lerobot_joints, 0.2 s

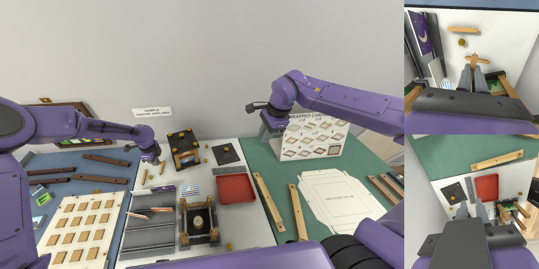R joints 143 62 47 113 79 106 -80, 449 -290 303, 0 0 -100, -100 3 0, 22. L joints 128 15 22 100 -31 -47 -49, 508 184 106, 1 0 -100, 99 -17 1, 10. Torso joints 786. Base. Camera 129 -9 701, 67 -8 -74, -11 -99 0
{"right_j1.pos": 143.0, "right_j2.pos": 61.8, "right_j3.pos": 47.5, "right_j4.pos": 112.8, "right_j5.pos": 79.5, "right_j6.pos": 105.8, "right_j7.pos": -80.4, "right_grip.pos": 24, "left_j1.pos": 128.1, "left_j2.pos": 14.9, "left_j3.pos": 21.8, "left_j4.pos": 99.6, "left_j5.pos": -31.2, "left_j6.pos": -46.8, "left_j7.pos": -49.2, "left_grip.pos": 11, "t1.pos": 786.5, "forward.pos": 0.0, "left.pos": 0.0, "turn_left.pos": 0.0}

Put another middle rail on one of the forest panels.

{"right_j1.pos": 143.0, "right_j2.pos": 61.9, "right_j3.pos": 47.4, "right_j4.pos": 112.9, "right_j5.pos": 79.4, "right_j6.pos": 105.7, "right_j7.pos": -80.3, "right_grip.pos": 24, "left_j1.pos": 136.9, "left_j2.pos": 16.9, "left_j3.pos": 26.7, "left_j4.pos": 114.3, "left_j5.pos": -37.3, "left_j6.pos": -47.6, "left_j7.pos": -55.0, "left_grip.pos": 0, "t1.pos": 786.7, "forward.pos": -0.2, "left.pos": 0.0, "turn_left.pos": 0.0}
